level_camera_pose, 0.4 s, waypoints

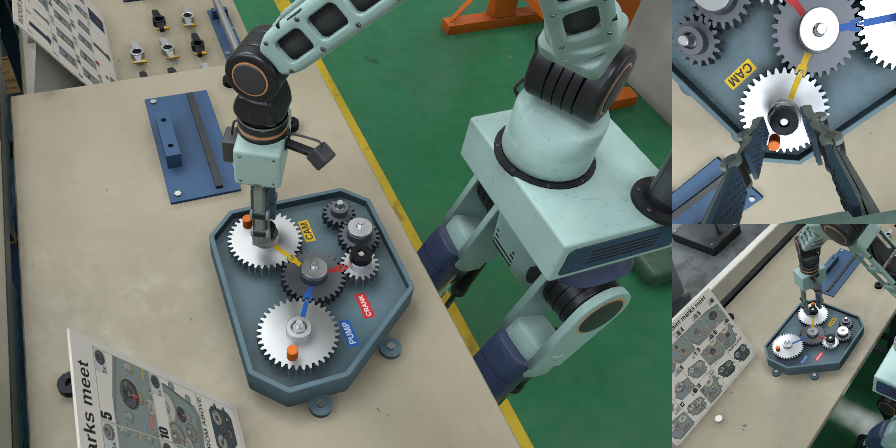R -55 735 637, 0 100 2, -10 1 -100, 41. Base. Camera 828, 5 75 65, 100 -7 0
R486684409500600502490501400041 B500500500

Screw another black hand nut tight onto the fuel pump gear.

R484675421499600501499501400048
